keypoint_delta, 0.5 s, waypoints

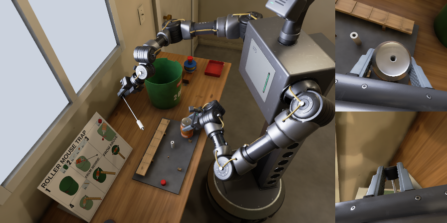R -305 904 899, -70 72 0, 67 64 38, 25. L 23 1051 796, -66 73 18, 27 0 96, 64. Base. Camera 1158, -6 76 65, 100 7 0

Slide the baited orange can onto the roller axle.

R500499500517517509484485490 L496472474508468540500501555 B500500501
